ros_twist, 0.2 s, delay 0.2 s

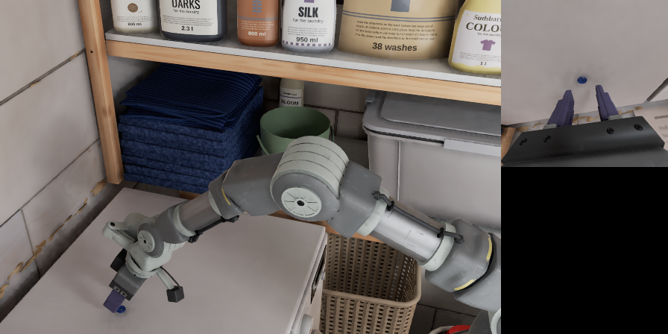R 515 -522 29, 35 -38 -85, 74 68 0, 42. Camera 658 359 872, -38 -76 -53, -89 45 0

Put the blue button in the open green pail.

twist: {linear: {x: -0.001, y: -0.003, z: -0.037}, angular: {x: 0.00, y: 0.00, z: 0.00}}
gripper: {position: 0.042}
